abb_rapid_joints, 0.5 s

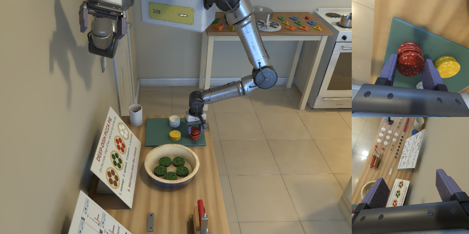R joints 64 -11 -21 95 16 -110 -18, 609 22 727, 64 31 -70, 69 -63 35, 94. L joints -3 36 -70 104 9 -69 106, 140 155 66, 0 0 -100, 58 -82 0, 50. Torso joints 747. Base. Camera 1296 525 1044, -74 -30 -60, -39 92 1
T_ROB_R: MoveAbsJ [63.6,-11.1,-21.5,94.7,15.8,-110.3,-17.9], vmax, fine, tool0;
T_ROB_R: g_MoveTo 94.0;
T_ROB_L: MoveAbsJ [-2.9,35.7,-69.8,103.7,9.2,-69.0,105.5], vmax, fine, tool0;
T_ROB_L: g_MoveTo 49.9;
Set_torso [747.0];
Set_base [0.0,0.0,0.0];

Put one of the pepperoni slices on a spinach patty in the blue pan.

T_ROB_L: MoveAbsJ [7.5,36.7,-71.3,106.2,18.8,-73.7,91.9], vmax, fine, tool0;
T_ROB_L: g_MoveTo 48.0;
Set_base [0.0,-0.1,0.0];
